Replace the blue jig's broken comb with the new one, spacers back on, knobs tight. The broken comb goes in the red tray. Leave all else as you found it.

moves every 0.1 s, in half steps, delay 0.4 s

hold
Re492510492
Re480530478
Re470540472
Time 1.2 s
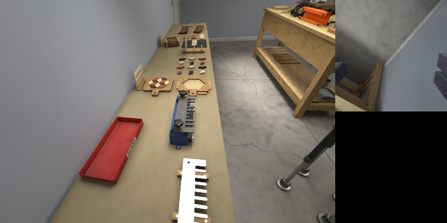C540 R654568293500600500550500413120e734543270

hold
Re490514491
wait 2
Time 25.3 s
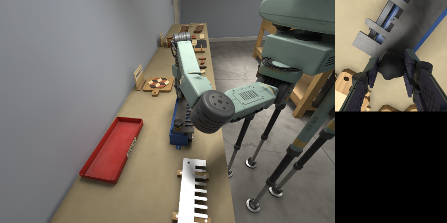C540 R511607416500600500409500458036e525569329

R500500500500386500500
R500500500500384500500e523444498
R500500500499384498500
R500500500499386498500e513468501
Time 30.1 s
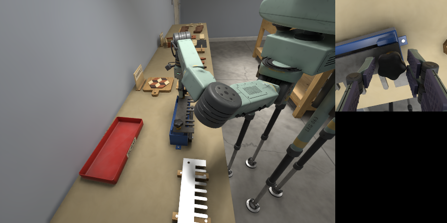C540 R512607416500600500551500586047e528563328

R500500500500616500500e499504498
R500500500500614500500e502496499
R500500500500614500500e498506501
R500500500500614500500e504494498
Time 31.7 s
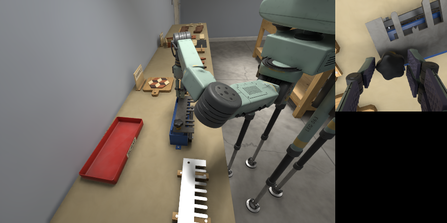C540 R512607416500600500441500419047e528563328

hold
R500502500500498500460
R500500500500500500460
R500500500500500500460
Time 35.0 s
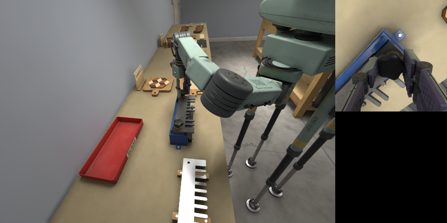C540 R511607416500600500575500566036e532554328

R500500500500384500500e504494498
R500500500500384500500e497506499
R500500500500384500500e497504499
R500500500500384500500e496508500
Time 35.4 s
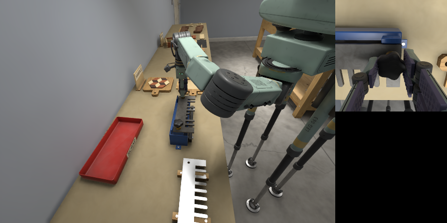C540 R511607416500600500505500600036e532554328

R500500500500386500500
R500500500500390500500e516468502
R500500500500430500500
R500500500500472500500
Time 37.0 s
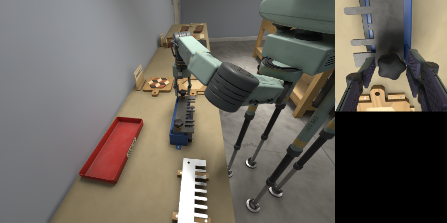C540 R512607416500600500403500524047e534549328

R500500500500608500500
R500502500498608501500e493514503
R500502500500608500500e499500503
R500500500500610500500e503492501
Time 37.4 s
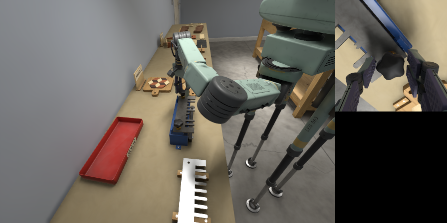C540 R511607416500600500443500582047e530558328

R500498500500610500500e500500500
R500500500500608500500e502496499
R500500500500612500500
R500500500500610500500e501498497
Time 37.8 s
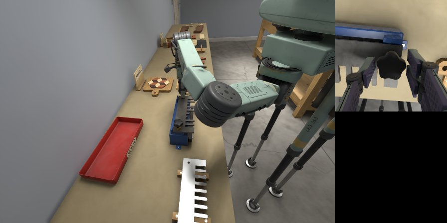C540 R512607416500600500517500599047e528562329

R501500502500608500500e498502501
R500500500500608500500e504490498
R500500500500612500500e499504498
R499500498500608500500e505490498
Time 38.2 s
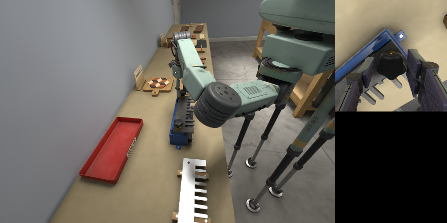C540 R512607416500600500581500559047e528563329

R500500500500608500500
R500500500500608500500e500502500
R501500502500610500500e498504501
R500500500500612500500e504492498
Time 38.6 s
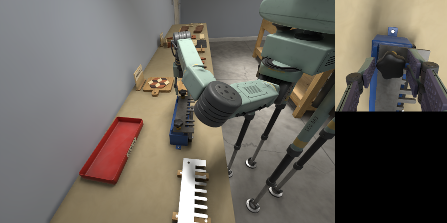C540 R511607416500600500599500486047e528562329

R500500500500610500500e500498500
R500500500500610500500e502496499
R500500500500610500500e500500500
R500500500500612500500e498506501
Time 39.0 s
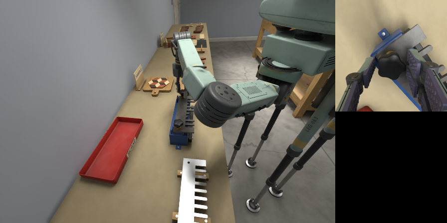C540 R512607416500600500561500421047e528563329

R500500500500604500500e500500500
R500500500500566500500
R500500500500526500500
hold
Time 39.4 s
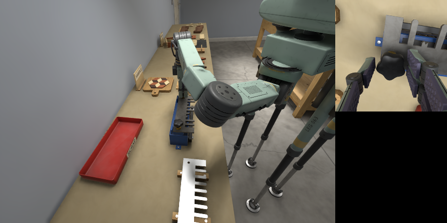C540 R511607416500600500489500401047e528562328

R500500500500500500460
R500500500500500500460
R500500500500500500460
R500500500500500500460
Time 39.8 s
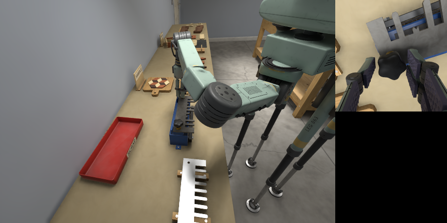C540 R512607416500600500451500413047e528563328

R500500500500500500463
hold
hold
hold
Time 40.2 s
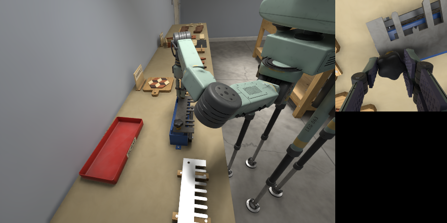C540 R511607416500600500451500413037e528563328

hold
hold
R500500500500458500500e511474500
R500500500500416500500
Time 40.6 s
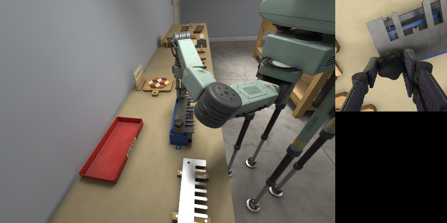C540 R511607416500600500451500413036e528563328

R500500500500398500500
R500500500500398500500
R500500500500394500500e507484501
R500500500500394500500e501496502
R500500500500394500500e496506502
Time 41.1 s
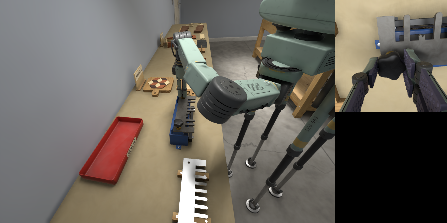C540 R511607416500600500486500401036e530558328

R500500500500394500500e501498502
R500500500500396500500e498504501
R500500500500394500500e500498500
R500500500500394500500e498502501
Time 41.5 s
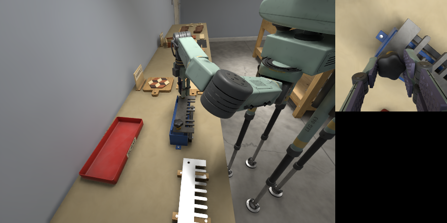C540 R511607416500600500557500418036e532554328

R500500500500394500500e502496499
R500500500500394500500e498504501
R500500500500394500500e502496499
R500498500500390500500e500500500
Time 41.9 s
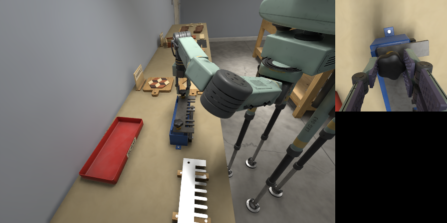C540 R512607416500600500597500477036e532554328

R500498500500384500500e504492498
R500498500500380500500e502498499
R500498500500380500500e498502501
R500496500500382500500e502498499
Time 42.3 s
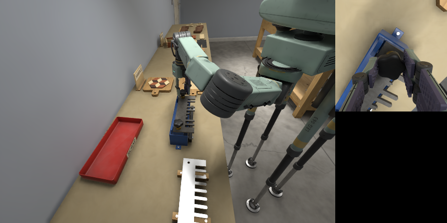C540 R512607416500600500587500549036e532554328

R500496500500380500500e499502498
R500496500500380500500e500500500
R500496500500378500500e498502501
R500494500500378500500e504492500
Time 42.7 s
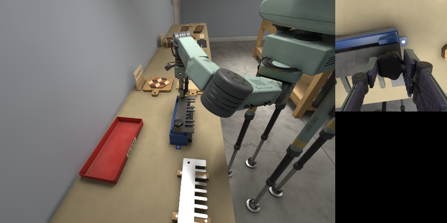C540 R511607416500600500523500597036e532554328

R500494500500388500500e500500500
R500494500500428500500
R500498500500470500500
hold
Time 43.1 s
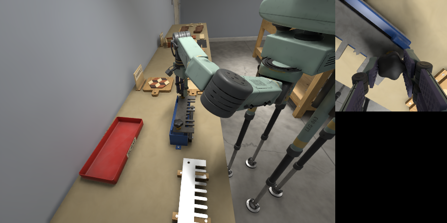C540 R511607416500600500443500582036e532554328

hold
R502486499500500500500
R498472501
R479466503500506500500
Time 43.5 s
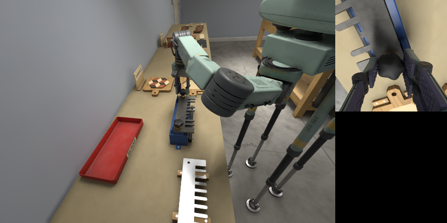C540 R511606416500600500414500551036e532553328

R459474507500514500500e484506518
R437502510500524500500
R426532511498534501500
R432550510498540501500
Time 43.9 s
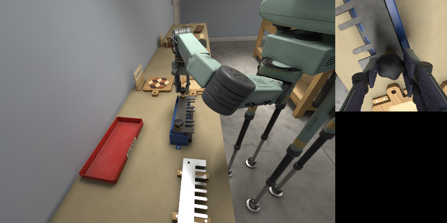C540 R511602416500600500414500551036e533552328

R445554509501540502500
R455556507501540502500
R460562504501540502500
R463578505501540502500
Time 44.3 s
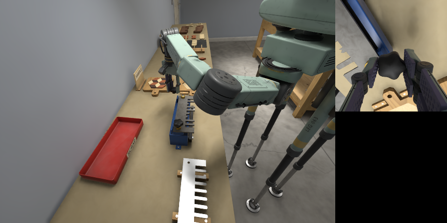C540 R498604418501600500425501566037e528555333

R469586505501538502500
R480580504501528502500
R490564502501518502500
R496544502e497528497
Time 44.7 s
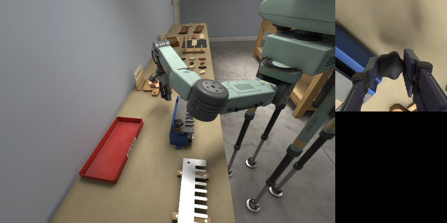C540 R489616419501600500447501585036e523564336

R500530500e497522499
R500514500
hold
hold
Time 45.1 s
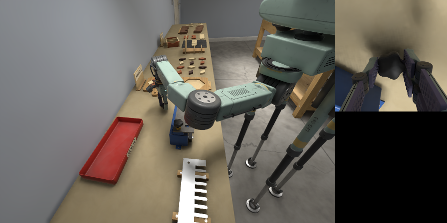C540 R485632420500600500463500593036e520573337

R500504500499500498516
hold
R502502499
hold
R500498500
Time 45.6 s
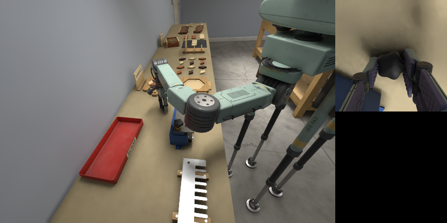C540 R485634420500600500463500593036e520575336

hold
R500488500
R500466500
R502442499500504500486
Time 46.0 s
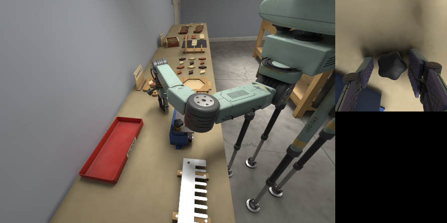C540 R486635420500600500463500593052e520575336

R502424499500512500500
R508416499500522500500
R516412497500532500500
R524422496500538500500
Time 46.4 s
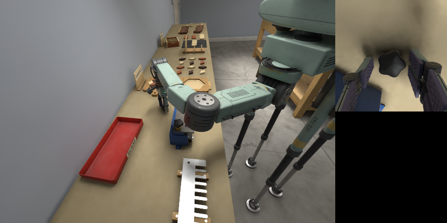C540 R485632420500600500463500593052e520574337

R531430495500540500500
R539442494500540500500
R549454492500538500500e518470486
R563468490499538498500e525466478
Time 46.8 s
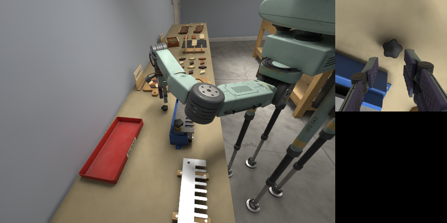C540 R487615420500600500476500597038e522566337

R580484489499536498500
R580504489499532498500
R561522490500522500500
R537526495
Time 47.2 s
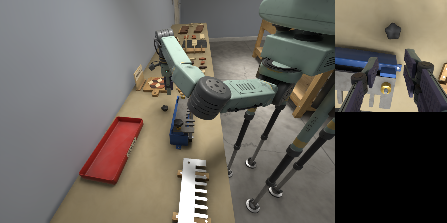C540 R495603418500600500504500600038e524561335

R514514498499504498500
hold
R500500500
hold
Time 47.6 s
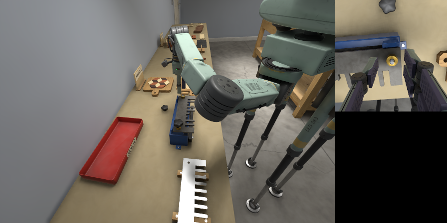C540 R510602416499600500526500596038e529559329

R500508500
R498522501
R498532501
R500534500
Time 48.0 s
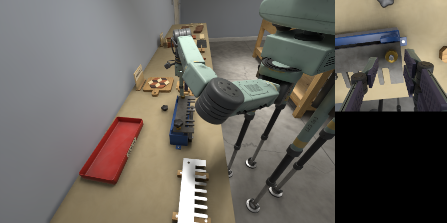C540 R511604416500600500528500596038e529560329

R503526501
R500514500
hold
R500500500
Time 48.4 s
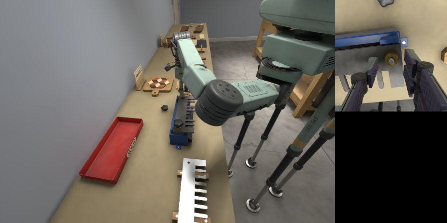C540 R511608416500600499528501596038e528561329

R500500500502500499462
hold
R500500500
hold
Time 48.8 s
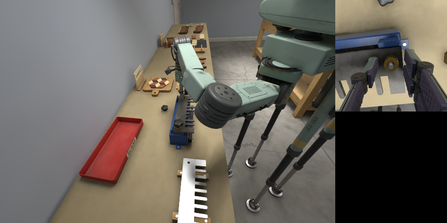C540 R511611416500600499528500596038e528563328

hold
hold
hold
hold
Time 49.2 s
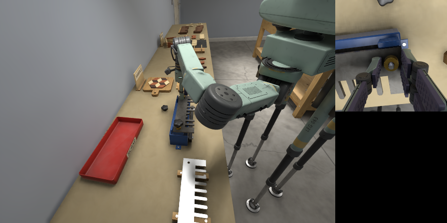C540 R511611416500600500528500596025e528563328

hold
hold
R500482500
R500466500
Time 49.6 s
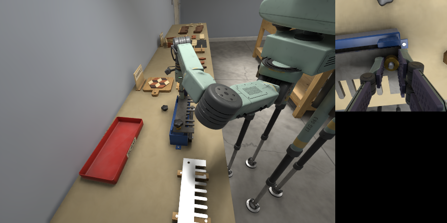C540 R511611416500600500528500596020e528563328

R500458500
R497458499
R481462491498506501500
R463472481498514501500
R441496471500522500500e504508489
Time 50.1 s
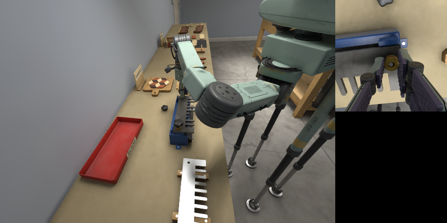C540 R511608416500600500528500596020e529562328

R432520464500530500500e507508486
R435536465500534500500e504518485
R443540470501538502500
R453542477501538502500
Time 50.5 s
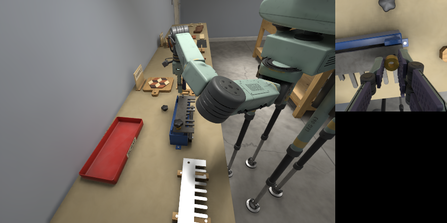C540 R508601414500600500532500595020e529559329

R458544479499538503500
R463550479498538501500
R463558481500536500500
R467570484500534500500
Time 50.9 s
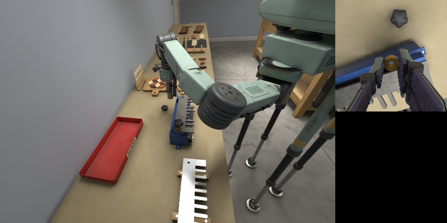C540 R495606407501600500553499585020e530563326

R472580486501532502500
R481574491501526502500
R491558495501516502500
R497540497
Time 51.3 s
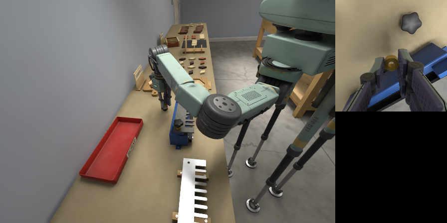C540 R487617403501600500574500568020e528571325

R499528498500502500500
R500514500
hold
hold
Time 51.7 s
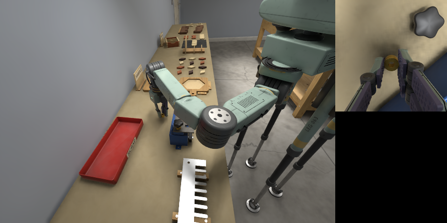C540 R482631401500600500585500553020e528579324

R500500500
R500500500500500500516
hold
hold
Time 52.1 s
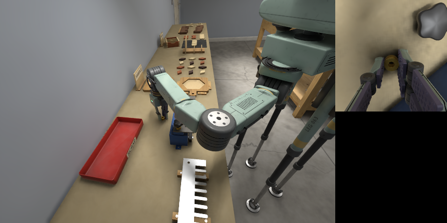C540 R482635401500600500585500552020e528581323

hold
hold
hold
R500498500
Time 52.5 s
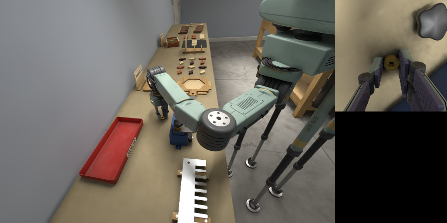C540 R482635401500600500585500552027e528581323

R500490500
R500478500501500502518
R499458498501500508500
R500442496502502514500
R503430492502502525500
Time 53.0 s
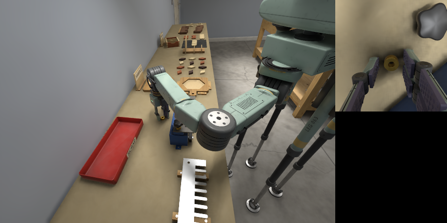C540 R482635401500600500585500552036e528581323

R503428488502502534500e537472464
R506428480502502540500
R511430471502502539500
R519428454496504530500
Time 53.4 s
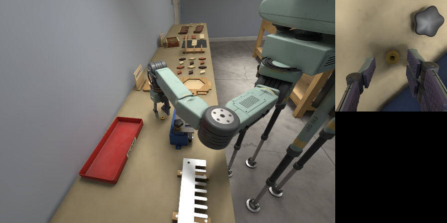C540 R482627401495600501585504552051e530577322

R529426437494504520500
R540440421492504501500
R546456412493504484500
R543476418494504467500e555470476
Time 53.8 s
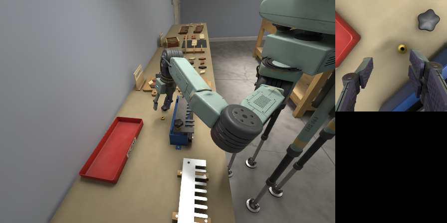C540 R484612397469595503582525551054e539571314

R538488428496504460500e543470483
R538498433499502459500e537470490
R539504430502502460500e543474488
R534508437502500471500e540484487
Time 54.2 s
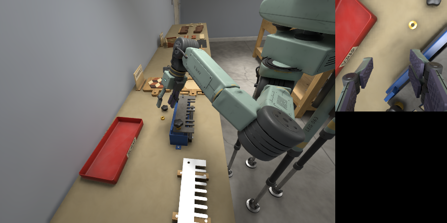C540 R491600382465594499582531547054e552566305

R528508449502500479500e533500486
R516506471
R506504489
hold
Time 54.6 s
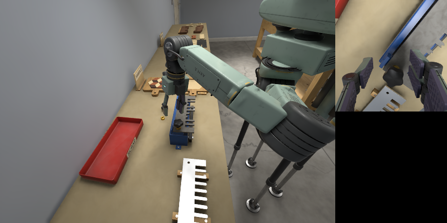C540 R499598367491600499589508545054e562560302

hold
R500516500
R500532500
R498540501500498500500
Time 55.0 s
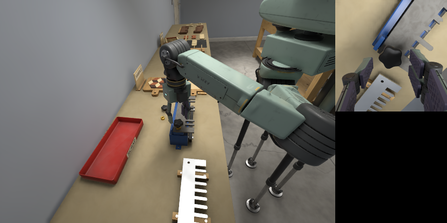C540 R503600360500600500589500545054e566561300

R498538501
R500524500
hold
hold
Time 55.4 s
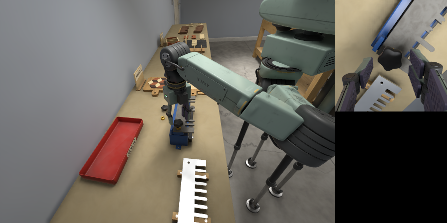C540 R503603360500600500589500545054e566562299

R500498500500500500460
R500500500500500500460
R500500500500500500460
R500500500500500500460
